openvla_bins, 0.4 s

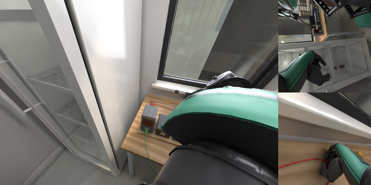R 407 138 870, -12 73 68, 80 -33 50, 5, tips 18 32 106, 18 61 107, 7 43 75, -10 40 66, -22 39 60. L -512 336 210, -34 12 93, -90 23 -36, 17, tips 14 -25 124, 15 -70 126, 7 -43 74, -10 -40 66, -22 -39 60. Base. Head -46 34. Camera 1409, 3 -81 -59

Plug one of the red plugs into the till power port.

128 129 128 128 128 128 2 128 133 128 128 125 128 128 128 128 128 128 128 128 128 128 128 128 128 128 128 128 45 128 128 128 128 128 128 128 128 128 128 128 128 128 128 128 128 128 128 128 128
